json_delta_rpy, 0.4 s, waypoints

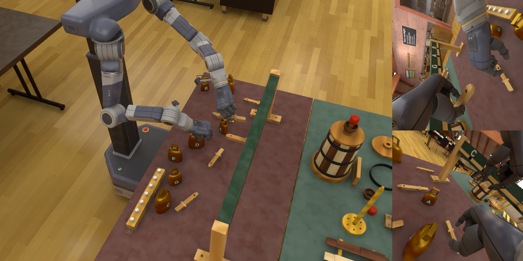R 504 -234 115, 13 9 -99, 84 51 16, 18, tips 15 24 125, 15 70 126, 7 44 75, -10 40 66, -22 39 60. L 603 -178 238, 54 9 -84, -15 99 1, 6, tips 15 -32 124, 16 -60 125, 7 -45 63, -10 -43 56, -22 -42 51. Base. Camera 814 -1154 1256, -24 62 -75, 93 36 0

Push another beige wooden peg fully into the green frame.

{"right": {"position": {"x": -6.7, "y": 40.6, "z": 53.2}, "rotation": {"roll": -0.3, "pitch": 0.0, "yaw": -7.3}, "thumb": {"thumb_x": 0.0, "thumb_y": 0.4, "thumb_z": 0.1}, "index": {"index_x": -0.1, "index_y": 0.1, "index_z": 0.0}, "middle": {"middle_x": -0.2, "middle_y": 0.4, "middle_z": 0.4}, "ring": {"ring_x": -0.2, "ring_y": -0.2, "ring_z": 0.1}, "little": {"little_x": 0.2, "little_y": 0.0, "little_z": 0.0}}, "left": {"position": {"x": 24.3, "y": -21.9, "z": 20.4}, "rotation": {"roll": -0.6, "pitch": -0.2, "yaw": -8.2}, "grip": 0.00, "thumb": {"thumb_x": 0.9, "thumb_y": -7.9, "thumb_z": -2.2}, "index": {"index_x": 1.1, "index_y": 8.3, "index_z": -2.4}, "middle": {"middle_x": 0.0, "middle_y": -0.1, "middle_z": 0.0}, "ring": {"ring_x": -0.1, "ring_y": -0.3, "ring_z": -0.2}, "little": {"little_x": 0.4, "little_y": 0.0, "little_z": 0.0}}}
